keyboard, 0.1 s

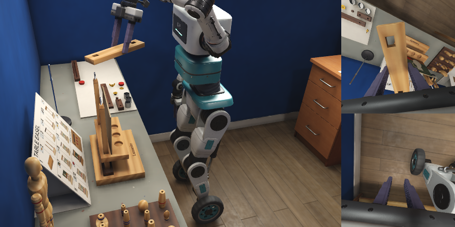R 75 1260 1920, 0 100 -1, 30 -1 -95, 36. L -193 500 1268, -22 94 -26, 77 0 -64, 55. Base. Camera 1728, 1 54 84, 100 -3 0

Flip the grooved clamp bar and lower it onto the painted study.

L> d5 f1 s10 q4 x10
